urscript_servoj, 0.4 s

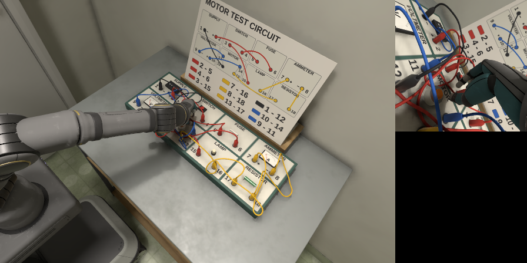R joints 53 32 33 93 31 23 -81, 584 -173 64, 23 -13 -96, 91 37 17, 7, tips 12 25 105, 13 53 105, 5 37 63. Torso joints 427. Base. Camera 219 -493 744, 42 33 -84, 67 -74 4
servoj([0.9265, 0.5644, 0.5798, 1.6227, 0.5399, 0.3977, -1.4057])
rq_move(233)
set_thumb([0.012, 0.025, 0.105])
set_index([0.013, 0.053, 0.105])
set_middle([0.005, 0.037, 0.063])
set_torso([0.427])
set_base([0.000, 0.000, 0.0000])

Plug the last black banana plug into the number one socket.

servoj([0.9193, 0.6011, 0.5792, 1.6086, 0.5357, 0.3777, -1.4191])
set_index([0.013, 0.054, 0.106])
set_middle([0.005, 0.037, 0.062])
